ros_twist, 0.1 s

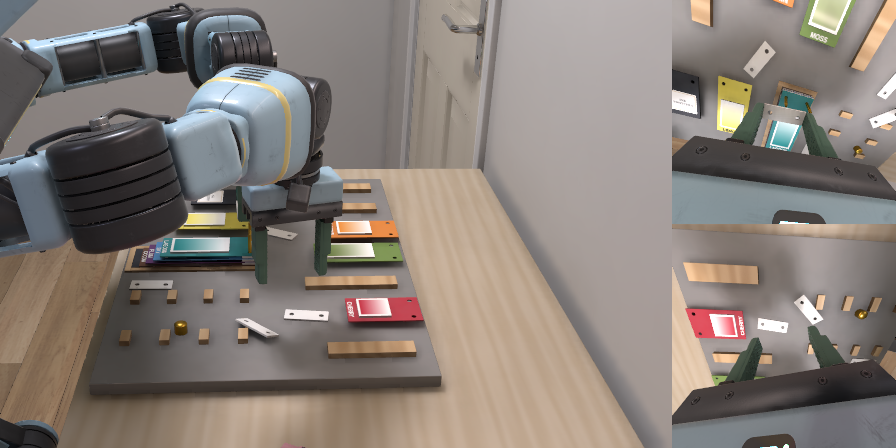R 541 -109 894, -1 0 -100, -97 -23 1, 65. L 488 79 897, 0 0 -100, 2 -100 0, 55. Base. Camera 473 -1041 1410, 12 89 -44, 99 -12 3

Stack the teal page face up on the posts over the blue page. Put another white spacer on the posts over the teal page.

right_twist: {linear: {x: 0.056, y: -0.144, z: -0.031}, angular: {x: -0.05, y: 0.00, z: -1.05}}
right_gripper: {position: 0.065}
left_twist: {linear: {x: 0.018, y: -0.061, z: -0.017}, angular: {x: 0.00, y: 0.00, z: -0.16}}
left_gripper: {position: 0.045}
cmd_vel: {linear: {x: 0.000, y: 0.000}, angular: {z: 0.00}}
